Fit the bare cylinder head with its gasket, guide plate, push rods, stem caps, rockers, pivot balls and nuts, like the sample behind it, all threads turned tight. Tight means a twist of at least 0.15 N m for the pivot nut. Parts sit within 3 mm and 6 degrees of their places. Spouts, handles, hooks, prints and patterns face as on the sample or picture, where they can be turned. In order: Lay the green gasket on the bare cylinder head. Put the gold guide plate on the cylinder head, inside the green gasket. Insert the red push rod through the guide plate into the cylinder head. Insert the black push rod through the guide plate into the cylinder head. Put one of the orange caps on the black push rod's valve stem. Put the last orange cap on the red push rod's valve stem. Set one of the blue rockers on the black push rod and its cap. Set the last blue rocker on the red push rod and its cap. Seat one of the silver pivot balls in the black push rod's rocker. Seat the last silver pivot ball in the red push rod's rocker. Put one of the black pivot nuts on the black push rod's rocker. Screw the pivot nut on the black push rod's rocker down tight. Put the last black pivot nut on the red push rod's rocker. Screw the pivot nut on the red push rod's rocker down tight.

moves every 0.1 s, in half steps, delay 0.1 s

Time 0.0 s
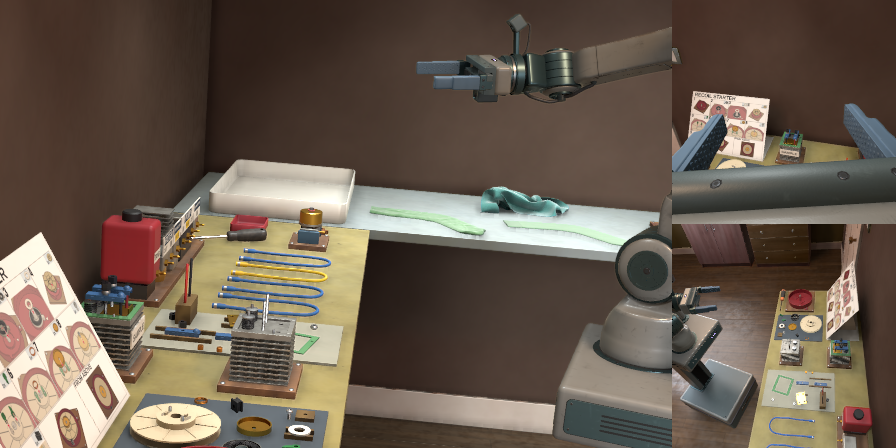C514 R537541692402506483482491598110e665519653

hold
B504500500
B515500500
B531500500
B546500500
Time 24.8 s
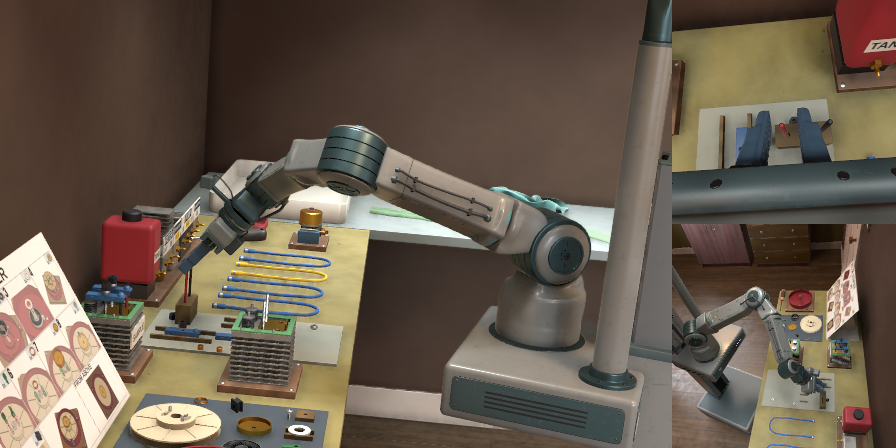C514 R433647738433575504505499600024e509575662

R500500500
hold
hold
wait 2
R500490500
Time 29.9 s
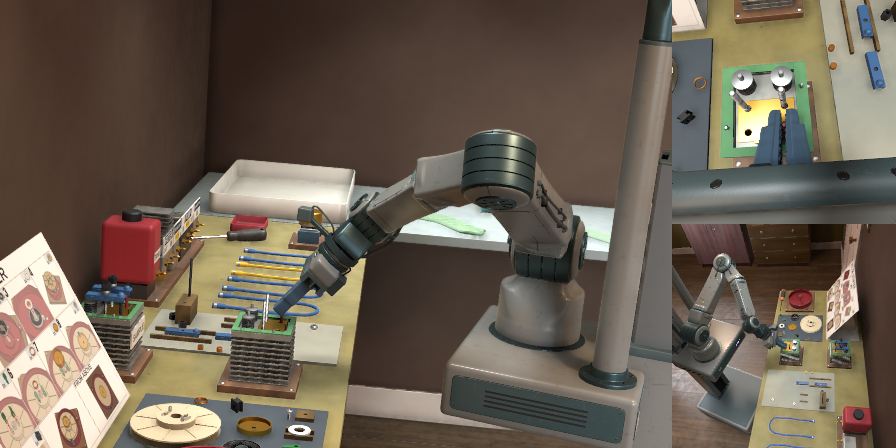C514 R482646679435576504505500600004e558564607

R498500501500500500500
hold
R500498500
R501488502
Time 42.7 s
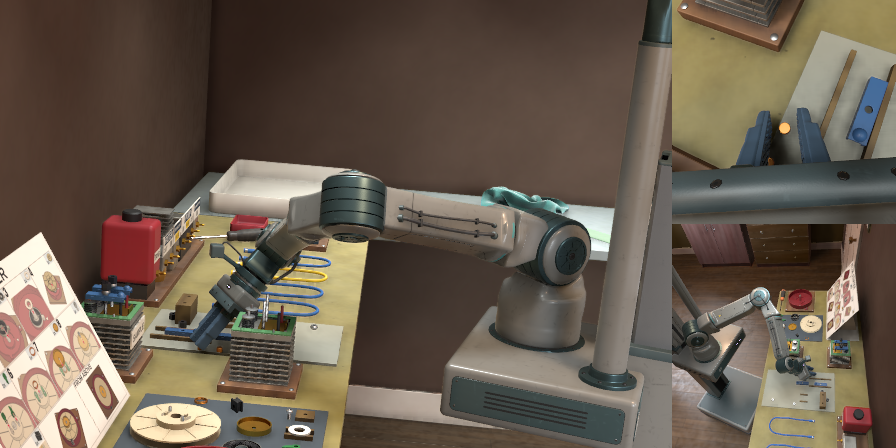C514 R445672702442577473458500591023e510590645

hold
hold
R500500500500500500484
hold
hold
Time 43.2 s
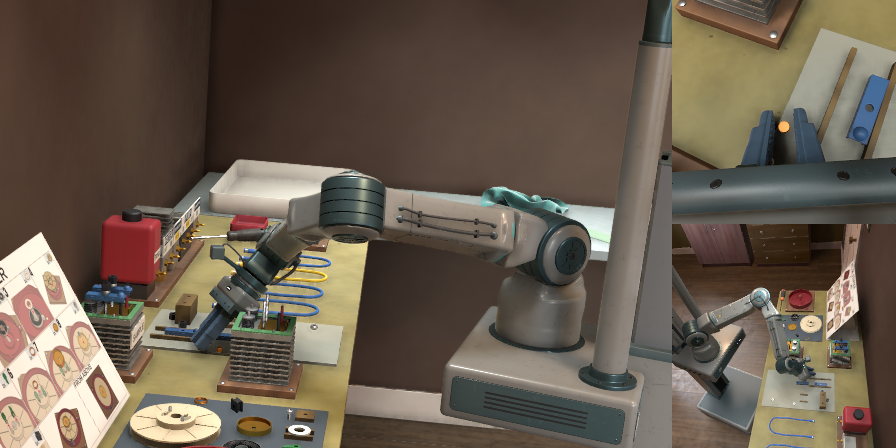C514 R445673702442577473458500591010e510591645

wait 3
R500490500e503498493
R500476500500502500500e506488491
R500452500500506500500e513470487
R500430500500512500500e520456483
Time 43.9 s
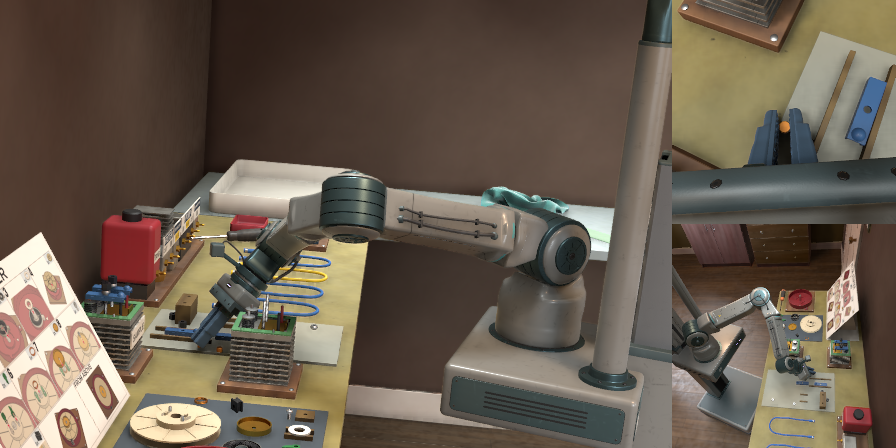C514 R445670702441577474459500591010e511588644

R503410493500516500500e533440470
R511404484500520500500e546434457
R525412465500524500500e562436440
R537426446500526500500e579442422
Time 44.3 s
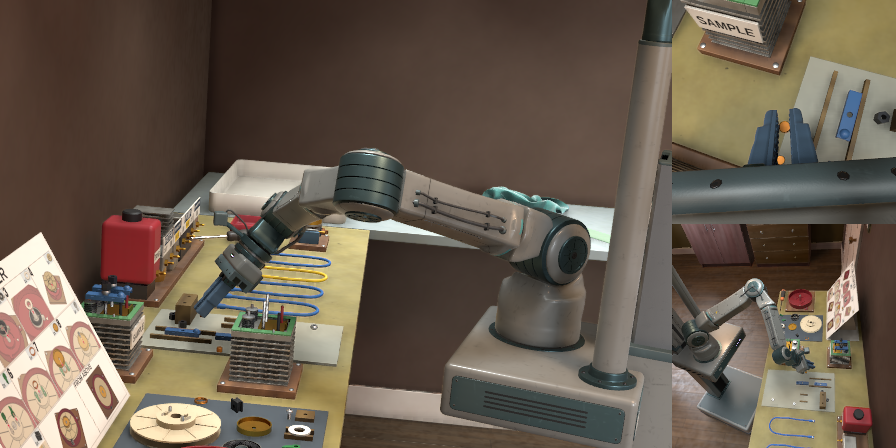C514 R447652700438577481471500596010e520575635

R548446430500526500500e591454412
R554460424500524500500e600464411
R557472422500524500500e608472416
R559478421500522500500e613480420
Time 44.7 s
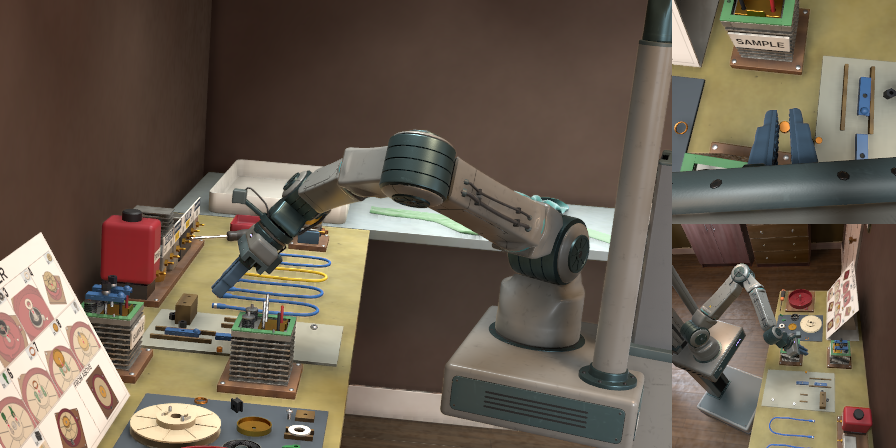C514 R457641686436576492489500599010e540567618

R555486426502520499500
R545492436503518501500
R528504459501514502500
R517512478500508500500
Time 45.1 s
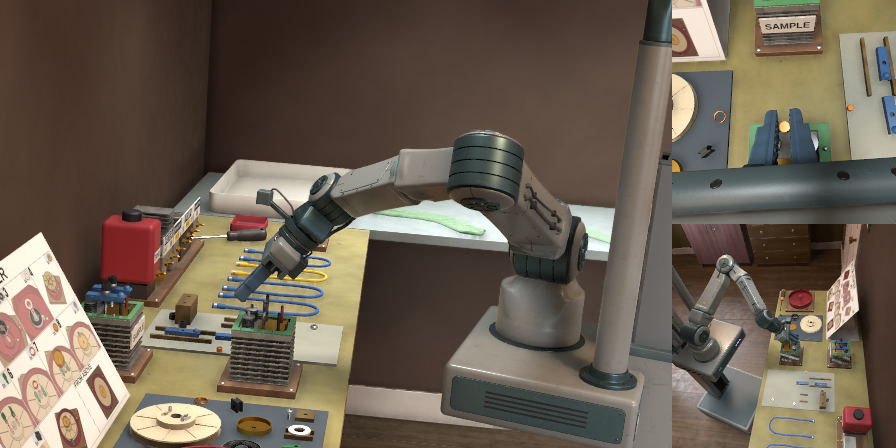C514 R466639673435576501501500600010e556565608

R505512492
R501504497
R500500500500500500500
hold
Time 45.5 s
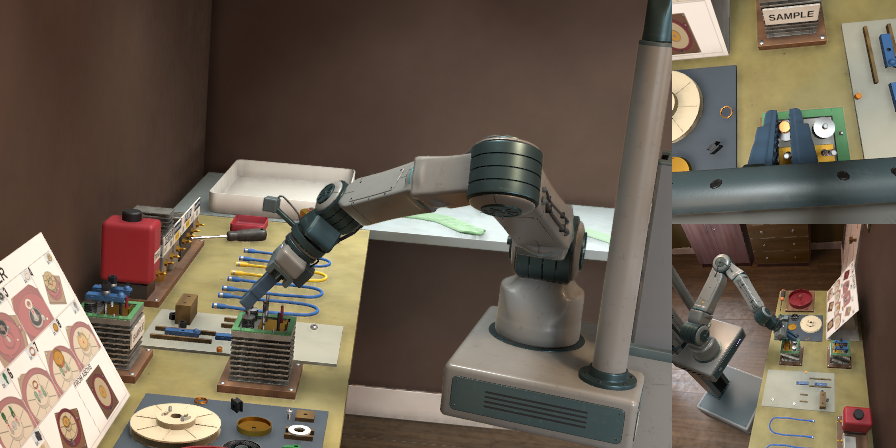C514 R469640670436576503505500600010e560566605

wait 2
R500504500
R500508500
R500510500
R500510500
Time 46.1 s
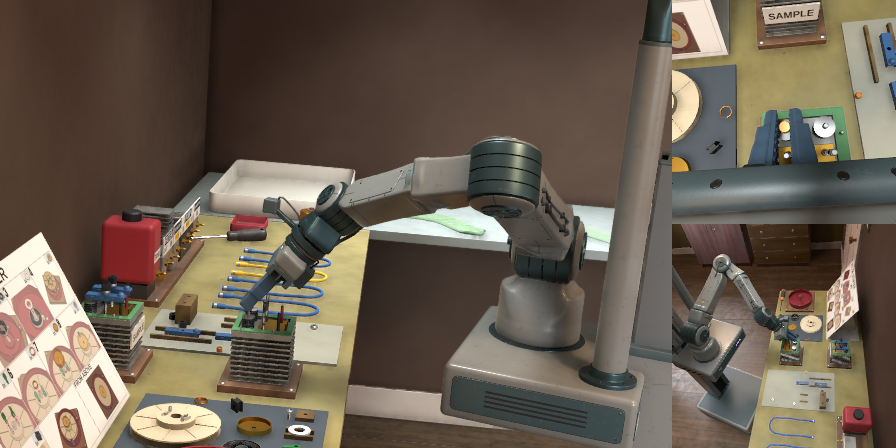C514 R468641670436576503505500600010e560567605

R500508500
R500506500
R500504500
hold
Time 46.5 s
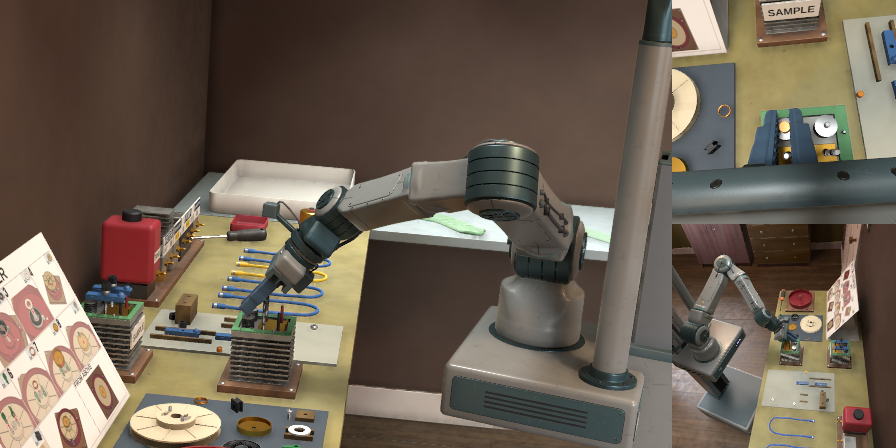C514 R468643670436576503505500600010e559568605

hold
R500502500500500500510
hold
hold
hold
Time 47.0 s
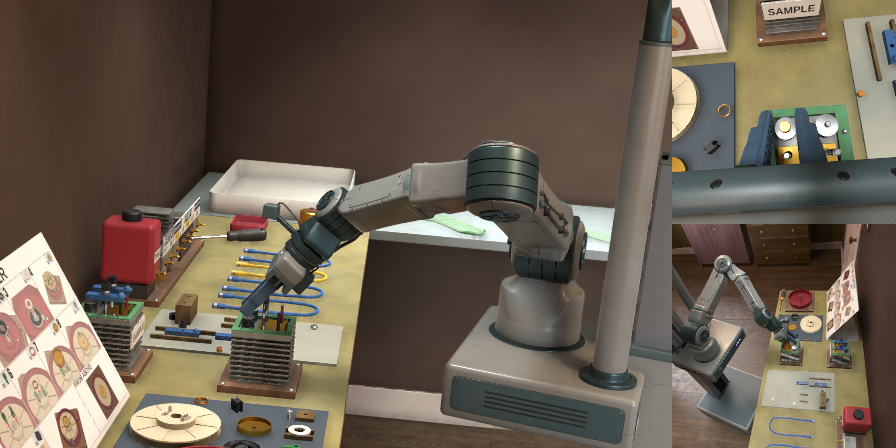C514 R468643670436576503505500600020e559568605

R501494502e502502499
R501484502e506494501
R496474509500496500500e494484513
R487468525500486500500e472476527
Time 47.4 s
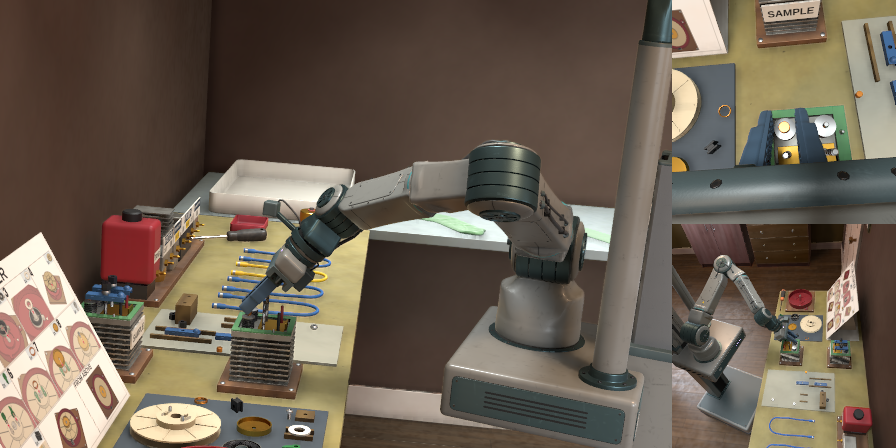C514 R468641670435576503504500600020e560567605

R478472547499478498503e440476547
R468480565499470498500e412478567
R466500573499466498500e396490579
R467524572499464498500e391508582
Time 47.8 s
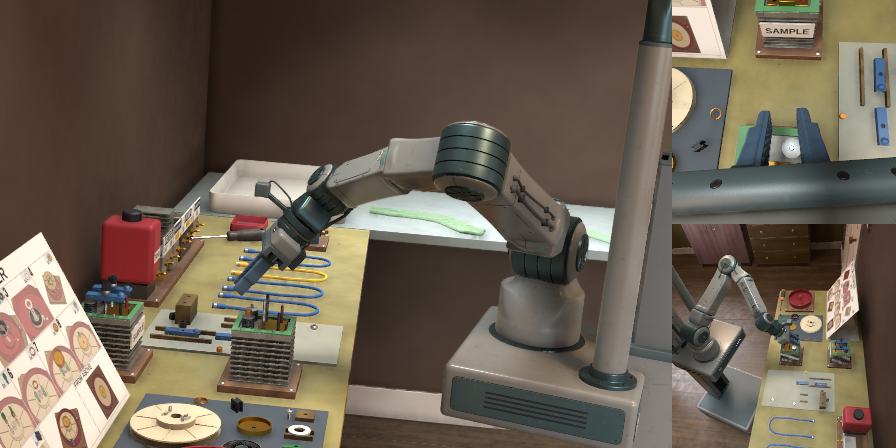C514 R463636680436577492488500599023e549563613

R471548563499464498500e394528580
R475566554500466500500e401542579
R479580549500468500500e410554575
R482588542500468500500e418564573
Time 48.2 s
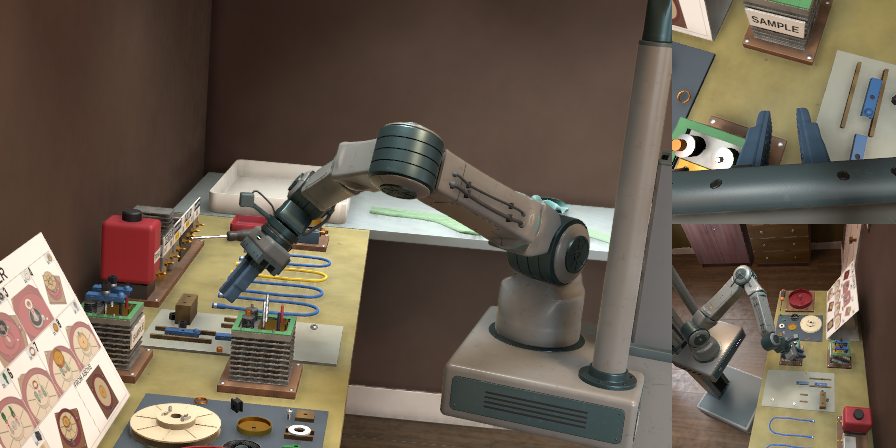C514 R457649694442577476461500592023e523571634

R485586536499472498500e432568564
R488578529499476498500e447560555
R492560521500482500500e463548542
R495540515500488500500
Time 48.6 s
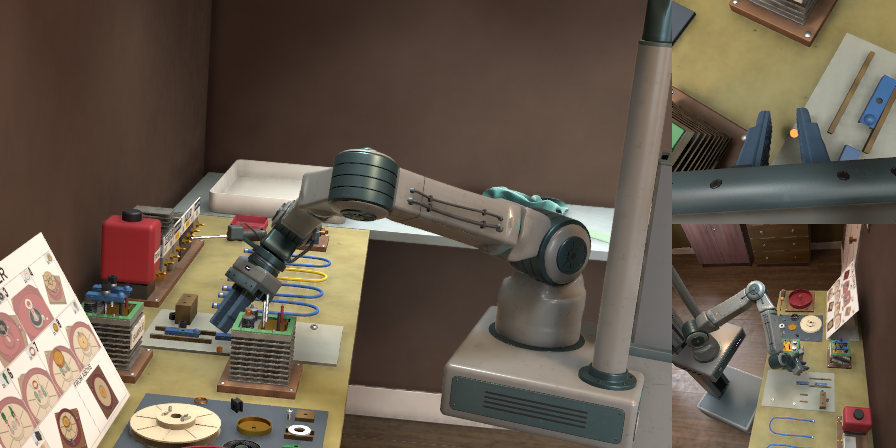C514 R454665700447578466445500584023e512583645

R498522508500494500500
hold
R500502500
hold
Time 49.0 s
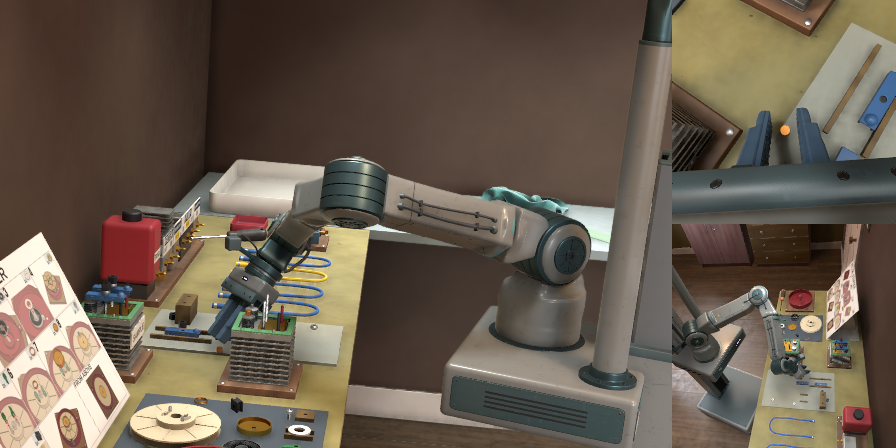C514 R454668701448578464443500582023e510585647

hold
R500504500
R501508502
R501516502
R501520502
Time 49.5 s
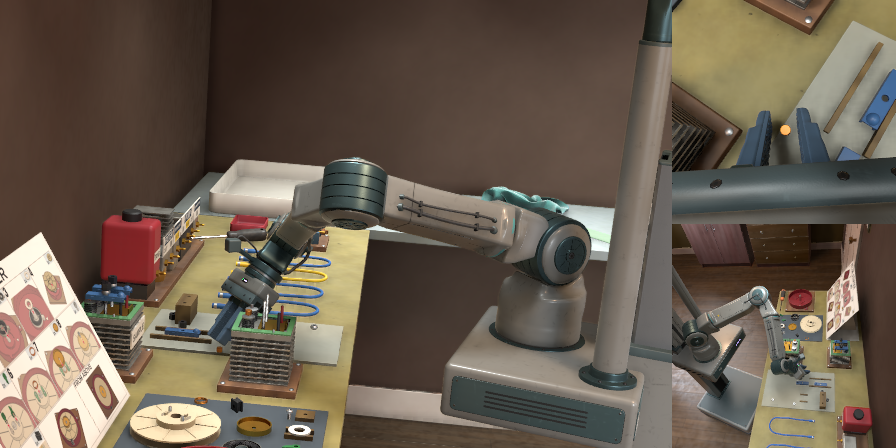C514 R454670701448578464443500582023e510586648

R502520499
R502514499
hold
hold
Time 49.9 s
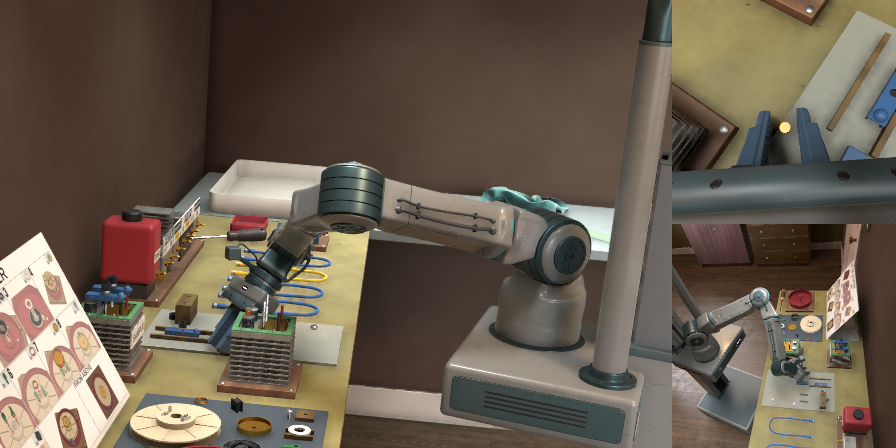C514 R454673701448578464443500582023e509587648

R500500500500500500485
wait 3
R500500500500500500497
hold
hold
R500490500e503500493
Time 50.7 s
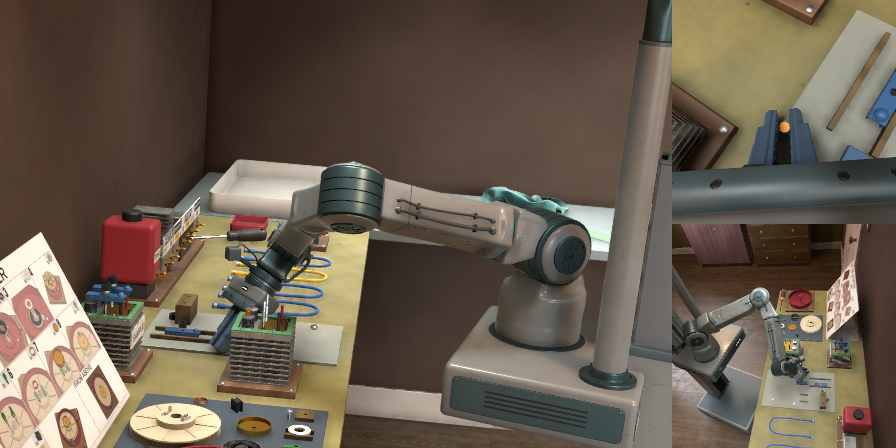C514 R454673701448578464443500582010e509588648

R500476500500504500500
R500452500500512500500
R500430500500522500500e529448470
R506416491501530502500e544438454
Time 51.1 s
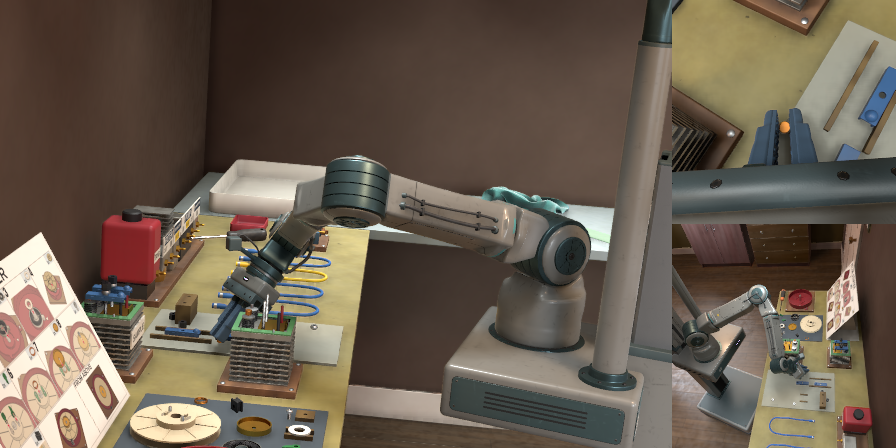C514 R454664701446578468450500587010e513582645

R515416479501534502500e558436438
R524422464500536500500e572438427
R532434454500536500500e586446418
R539444445500536500500e597454413
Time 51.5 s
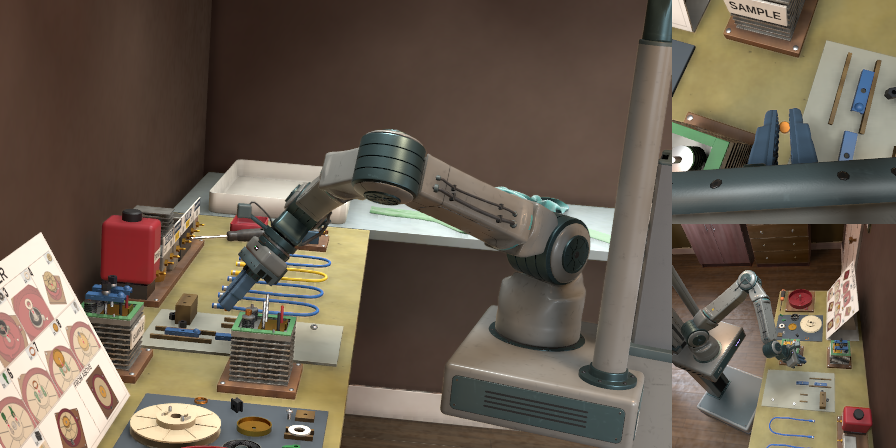C514 R459648695439577483473500596010e527569630

R543450440500536500500e607460414
R541458441500536500500e609468422
R537470446500534500500e602480434
R526488462502524499500
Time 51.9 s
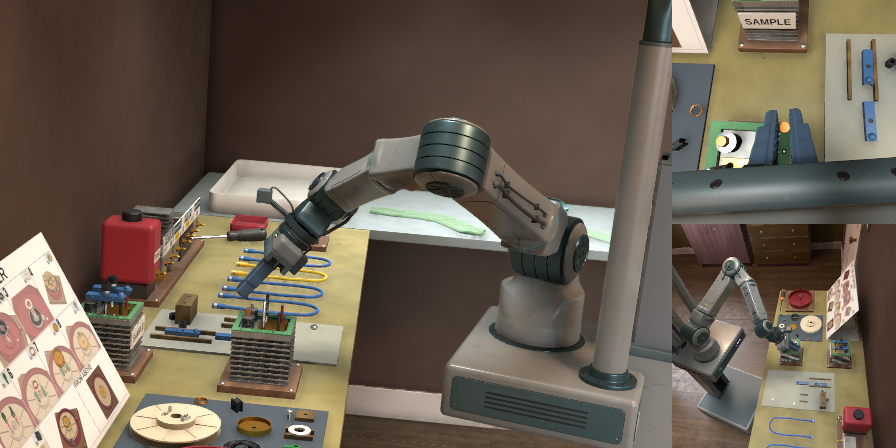C514 R466640684437577496495501600010e543563618

R513504480502516499500
R504510495
hold
hold
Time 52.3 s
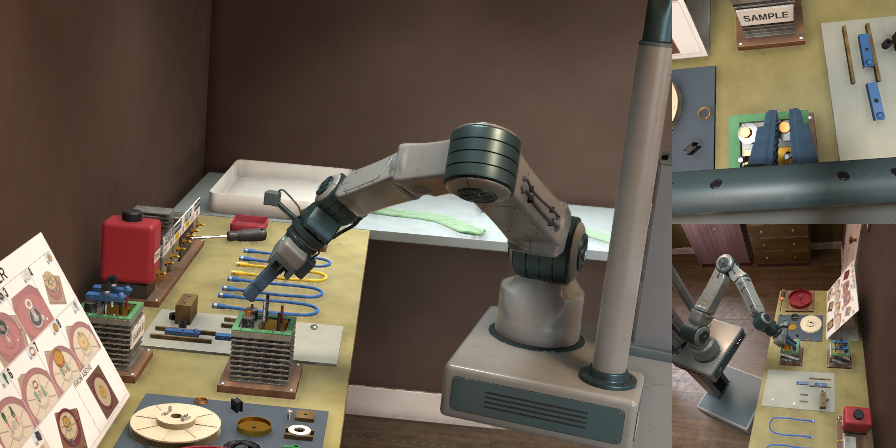C514 R469640680437578503505500600010e553563611

R500500500
hold
R500504500
R500508500
R500510500
R500508500
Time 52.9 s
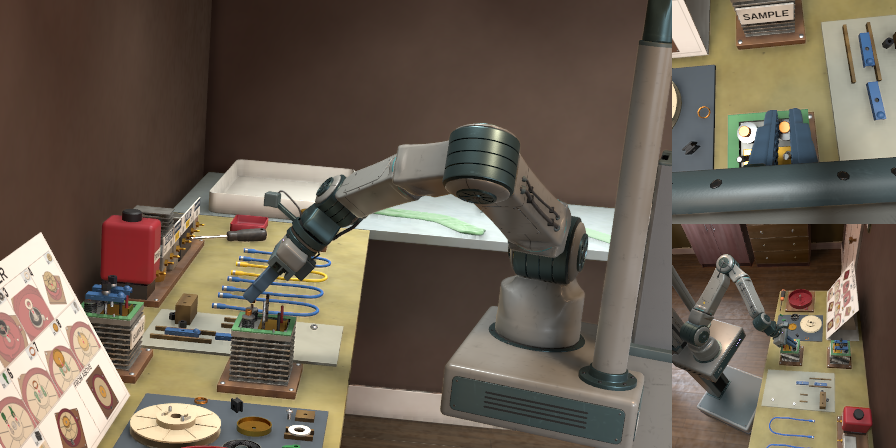C514 R469641680437578503505500600010e552564611

R500508500
R500508500
hold
hold
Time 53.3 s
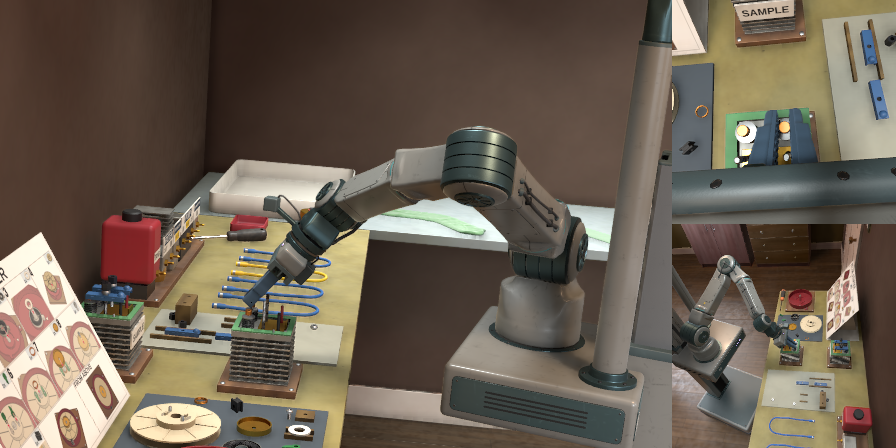C514 R469643680437578503505500600010e552565611

hold
R500500500500500500510
hold
hold
hold
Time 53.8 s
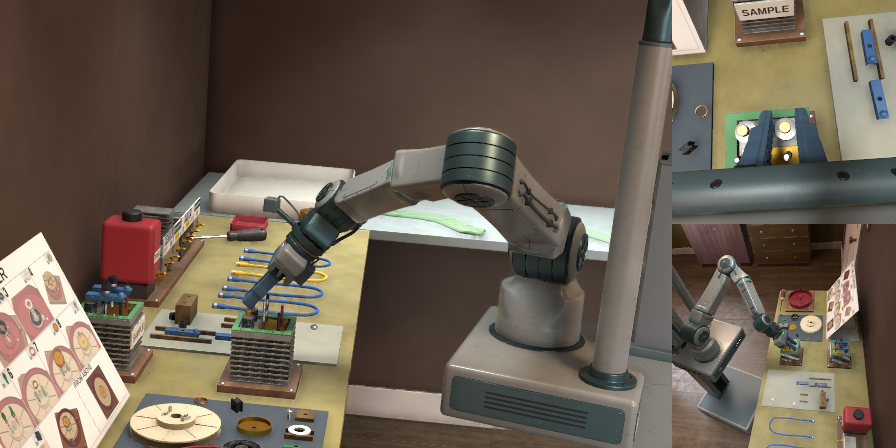C514 R469643680437578503505500600020e552565611

R501494502
R501482502
R497474511
R491472531e482486521
R484490557500498500509e450500534
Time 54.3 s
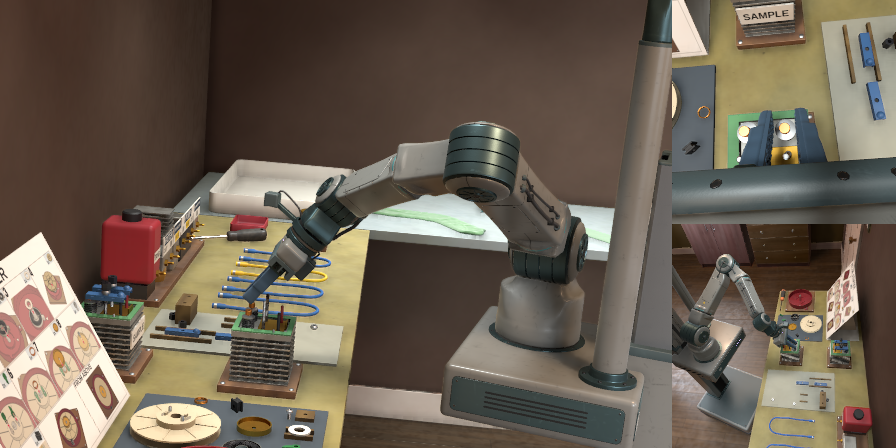C514 R469639681437578503505500600020e551562613

R477520580e419516548
R474544594e399532561
R473556597499498498500e396542567
R475562591e403550570
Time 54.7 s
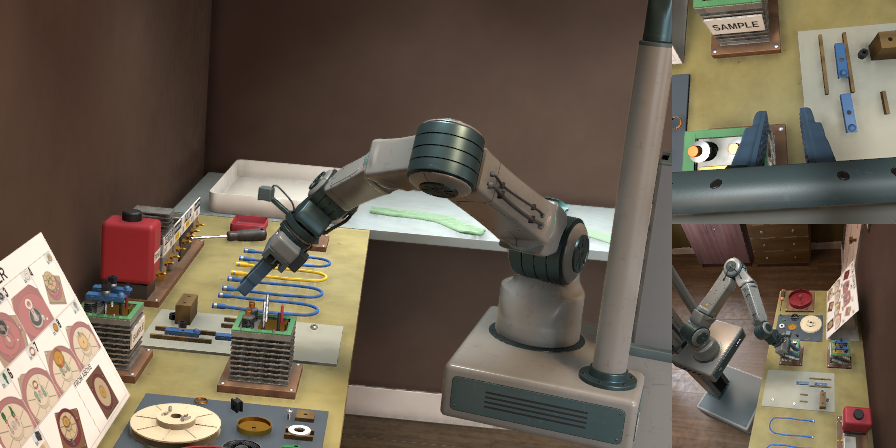C514 R464644698437578503504500600029e533567624

R478572585500498500500e411560570
R482576573e425564561
R487578558e440564552
R489568540e458554538
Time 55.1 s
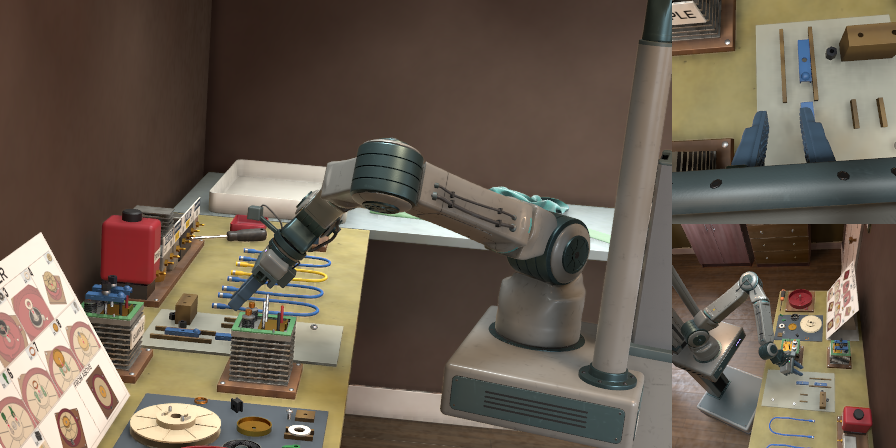C514 R459659714437578502503500600029e517580637

R495548522e474540523
R497526511
R500510504
hold
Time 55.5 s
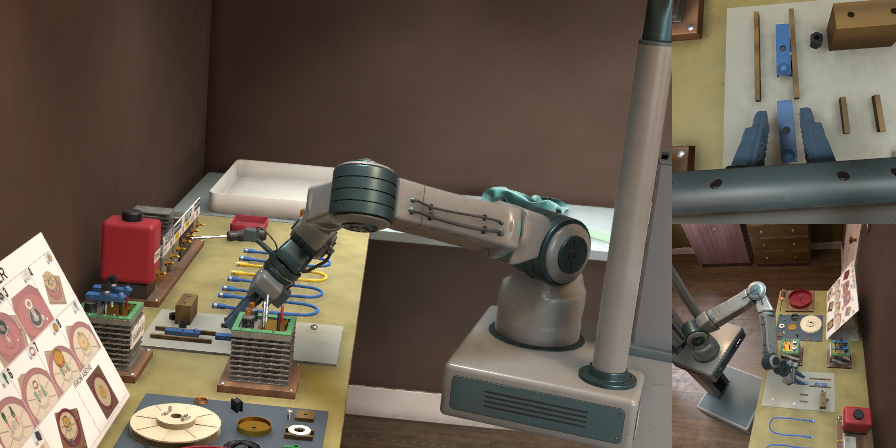C514 R458668719437578502503500600029e513585640

hold
R502504499500498500500
R502510499
R500518500500498500500
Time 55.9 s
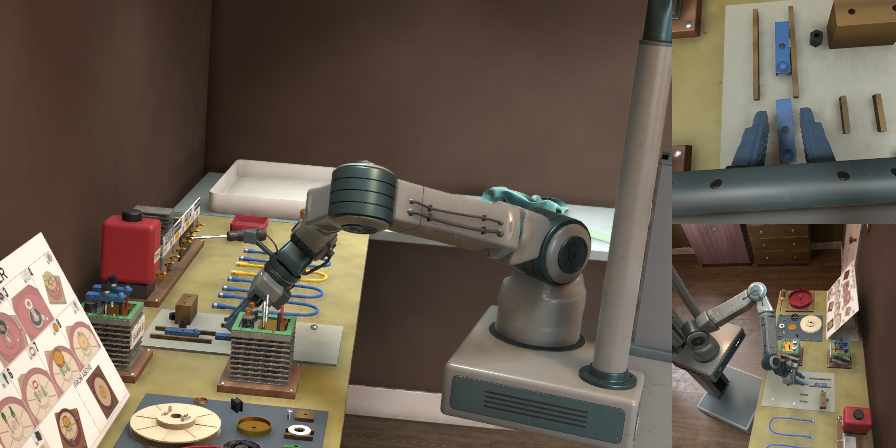C514 R458669719437578501502500600029e513586641

R500522500
R500520500
R500514500
hold
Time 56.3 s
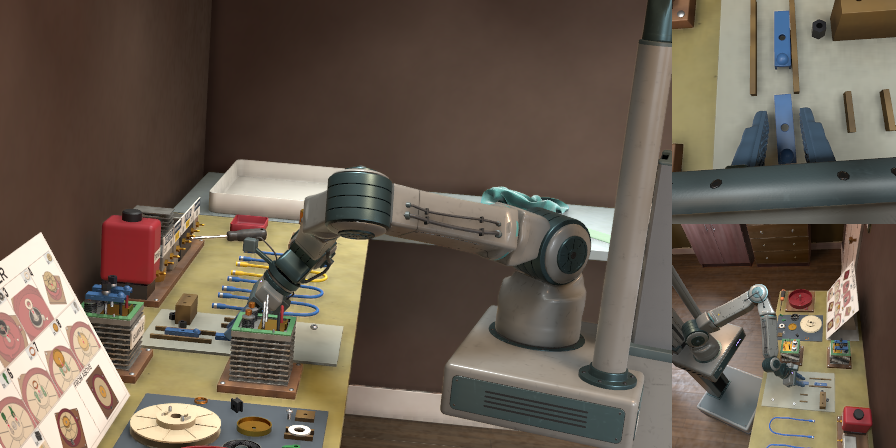C514 R458672719437578501502500600029e512588641

hold
R500500500
R500500500499500498483
hold
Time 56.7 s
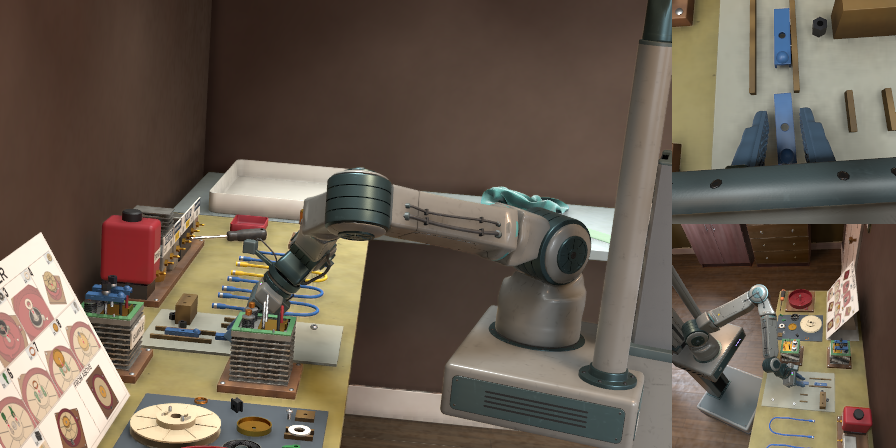C514 R458673719437578501502500600016e512588641

hold
hold
R500500500501500502495
hold
hold
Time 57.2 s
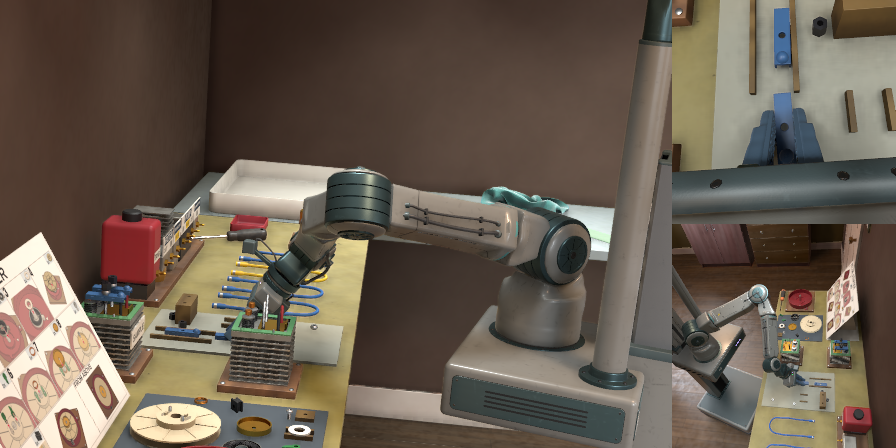C514 R458673719437578501502500600016e512588641

hold
R500488500e503494498
R500474500e507484496
R500448500e511470495
R502428499e519450493
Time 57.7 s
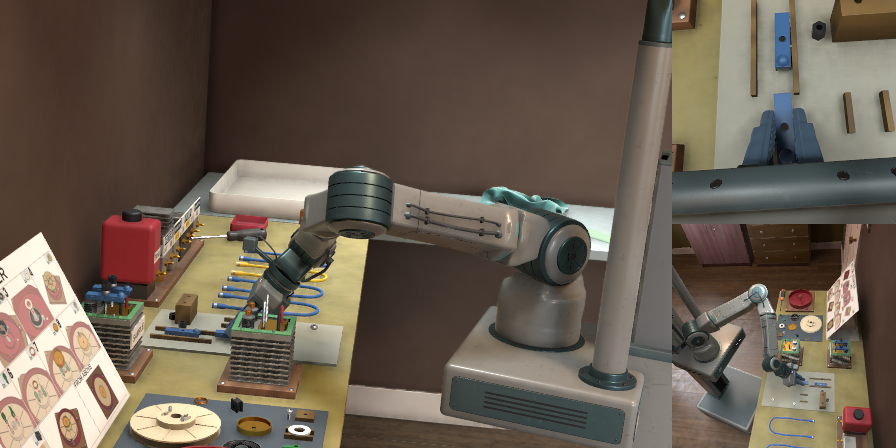C514 R458669719437578501502500600016e513585641

R504410488e532436483
R509404473e544430472
R516412450500502500500e560434453
R523426431e572442438
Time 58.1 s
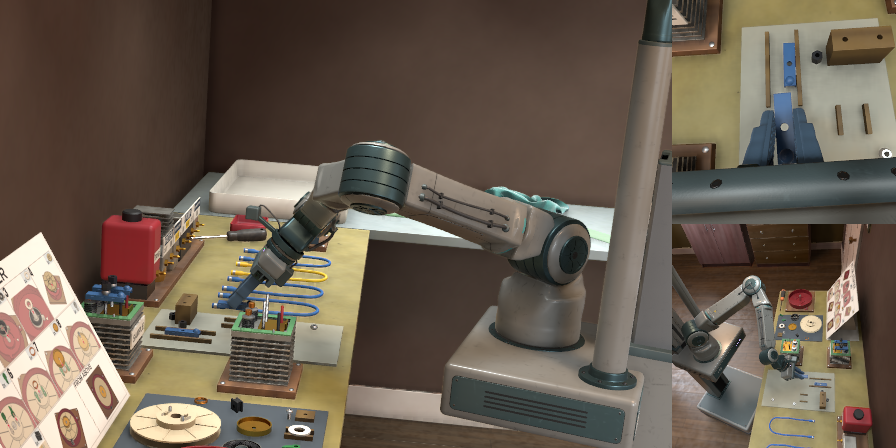C514 R459651715437578501502500600016e522572635

R528440416500502500500e583452429
R531446410e592458428
R531454407500502500500e599464431
R532456407e603468435
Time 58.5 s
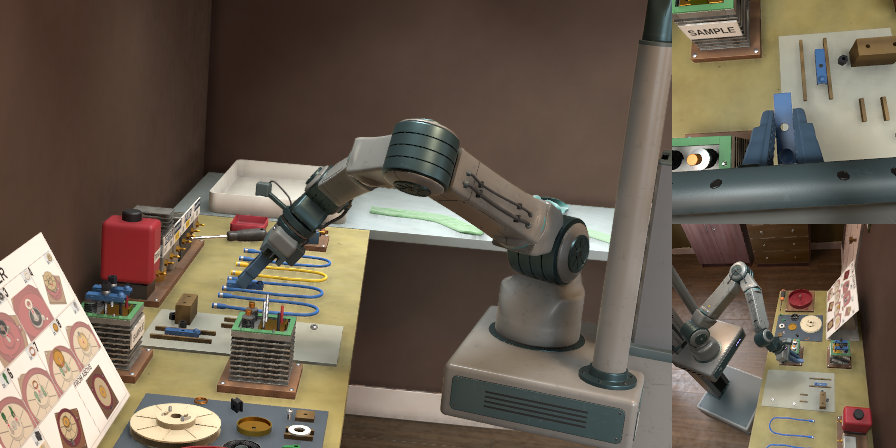C514 R465639698437578502503500600016e541563620

R532460404500502500500e607476440
R532466404e607484445
R530484413
R525504427500502500500
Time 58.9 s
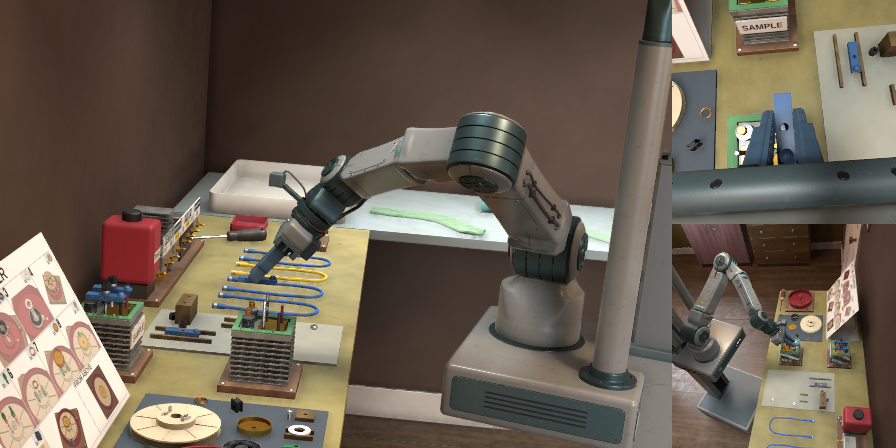C514 R472631678437578503504500600016e562559609

R515518453
R508522476
R503516493
hold
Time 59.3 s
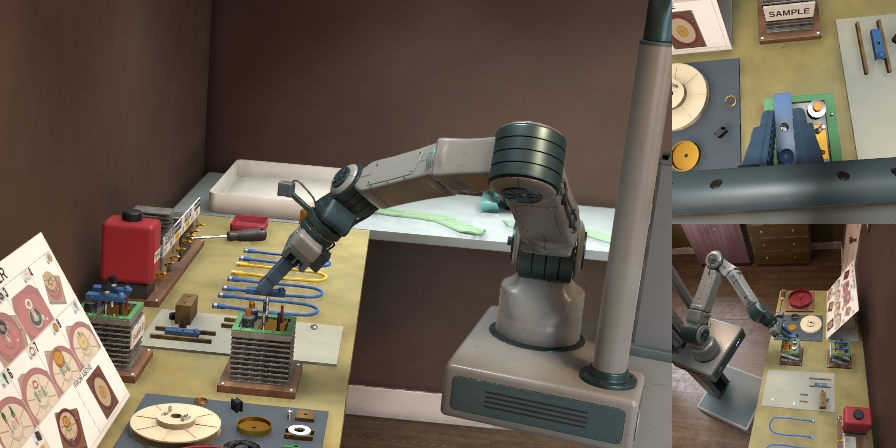C514 R475635669437578503505500600016e568561605

hold
hold
R498506501
R498512501
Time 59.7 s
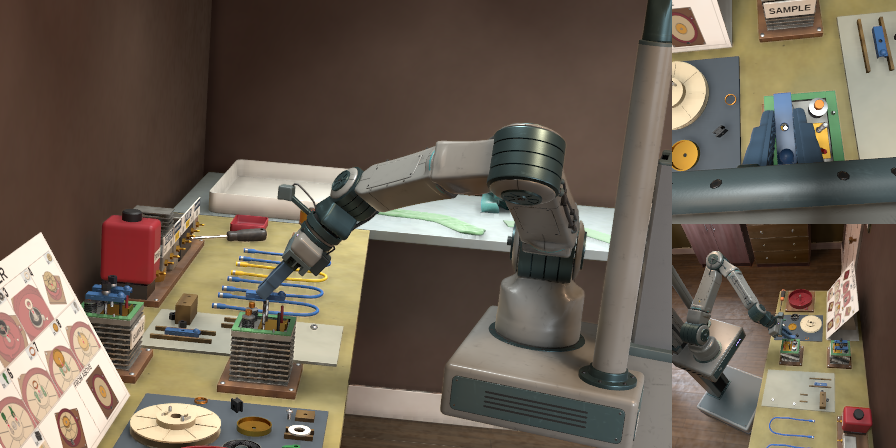C514 R475635670437578503505500600016e567562605

R500516500
R500514500
R501518502e492520491
R500522500
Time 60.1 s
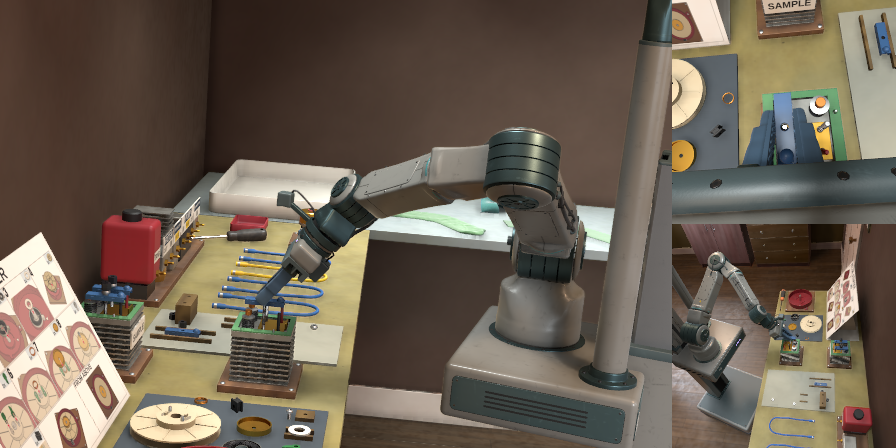C514 R475638670437578503505500600016e566563605

R500522500
R500516500
hold
hold
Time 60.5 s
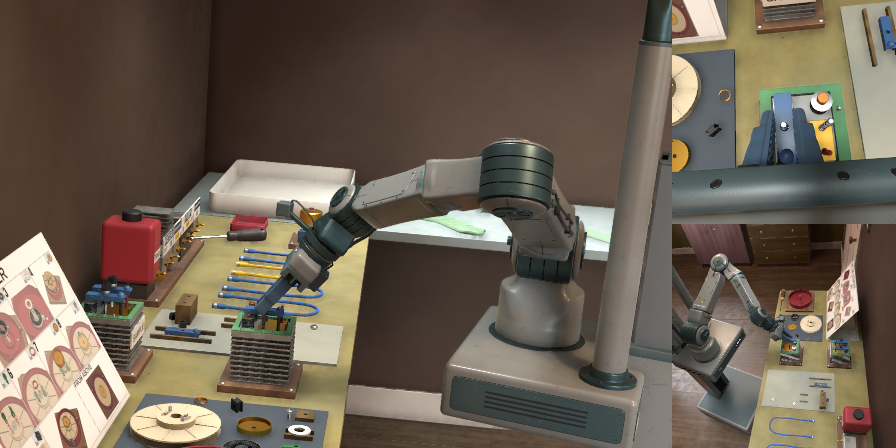C514 R475642670437578503505500600016e564567604

hold
R501500502501500502510
R500500500501500502509
hold
R500500500
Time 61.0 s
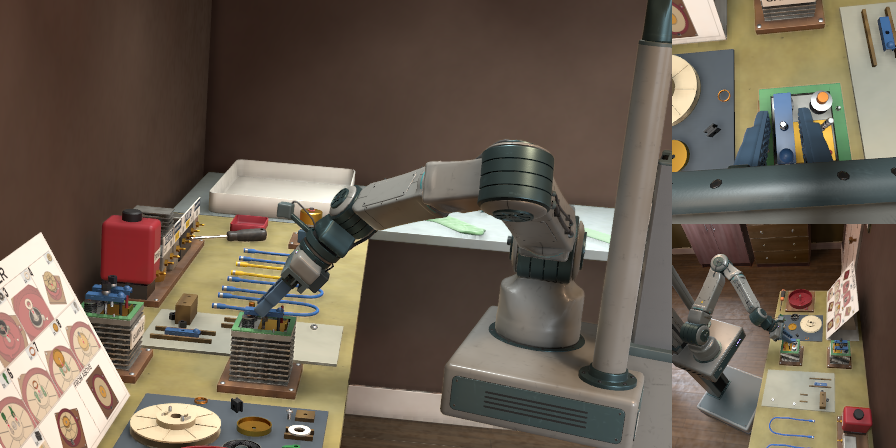C514 R475642669437577504505500600025e564567603

R501494502
R501482502
R500464500498494497500
R499446498499482491500e502450529
